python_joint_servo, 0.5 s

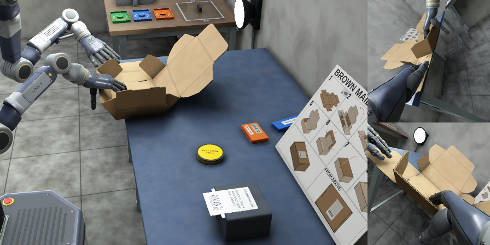R joints -19 3 -26 109 -23 -69 31, 417 30 824, 20 6 -98, 95 25 21, 96, tips 15 -12 123, 21 106 124, 4 106 125, -12 107 121, -28 103 103. L joints 75 6 -26 101 57 -101 -91, 381 316 807, 31 -9 -95, -55 79 -26, 29, tips 56 -104 75, 26 -142 100, 4 -154 101, -18 -144 98, -39 -121 88. Torso joints 552. Base. Camera 506 -1357 1638, 11 83 -55, 99 -12 0
right.servo_j([-0.332, 0.056, -0.452, 1.904, -0.399, -1.206, 0.538])
right.gripper.move(0.096)
right.move_thumb(0.015, -0.012, 0.123)
right.move_index(0.021, 0.106, 0.124)
right.move_middle(0.004, 0.106, 0.125)
right.move_ring(-0.012, 0.107, 0.121)
right.move_little(-0.028, 0.103, 0.103)
left.servo_j([1.301, 0.108, -0.457, 1.765, 1.002, -1.761, -1.593])
left.gripper.move(0.029)
left.move_thumb(0.056, -0.104, 0.075)
left.move_index(0.026, -0.142, 0.100)
left.move_middle(0.004, -0.154, 0.101)
left.move_ring(-0.018, -0.144, 0.098)
left.move_little(-0.039, -0.121, 0.088)
torso.move(0.552)
base.move(0.000, 0.000, 0.000)

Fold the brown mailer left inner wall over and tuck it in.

right.servo_j([-0.330, 0.068, -0.449, 1.888, -0.372, -1.228, 0.528])
right.move_middle(0.004, 0.099, 0.127)
right.move_ring(-0.012, 0.106, 0.122)
right.move_little(-0.028, 0.105, 0.102)
left.servo_j([1.506, -0.162, -0.209, 1.907, 0.982, -1.907, -1.765])
left.gripper.move(0.028)
left.move_thumb(0.055, -0.104, 0.075)
left.move_index(0.026, -0.144, 0.096)
left.move_middle(0.004, -0.153, 0.102)
left.move_ring(-0.017, -0.145, 0.098)
left.move_little(-0.040, -0.123, 0.085)
